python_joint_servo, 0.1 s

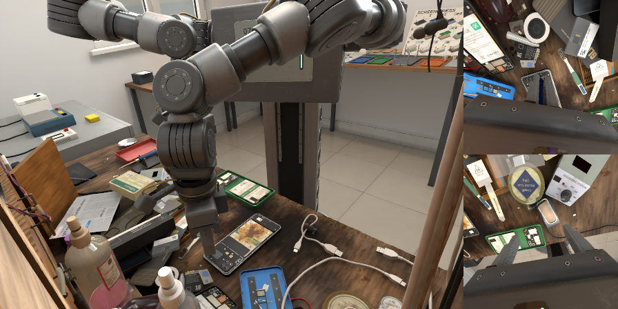R joints 109 19 -107 136 -70 5 49, 371 -140 92, 0 0 -100, -41 -91 0, 88. L joints 102 -12 -126 60 -61 29 -70, 600 -8 44, 1 0 -100, -83 -56 -1, 8. Torso joints 618. Base. Camera 912 215 425, -80 -39 -47, -38 92 -11
right.servo_j([1.901, 0.337, -1.865, 2.367, -1.223, 0.090, 0.848])
right.gripper.move(0.088)
left.servo_j([1.787, -0.209, -2.206, 1.040, -1.062, 0.508, -1.230])
left.gripper.move(0.008)
torso.move(0.618)
base.move(0.000, 0.000, 0.000)

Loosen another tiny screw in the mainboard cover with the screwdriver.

right.servo_j([1.899, 0.336, -1.866, 2.366, -1.223, 0.088, 0.848])
left.servo_j([1.791, -0.208, -2.220, 1.048, -1.041, 0.515, -1.732])
left.gripper.move(0.000)
torso.move(0.619)
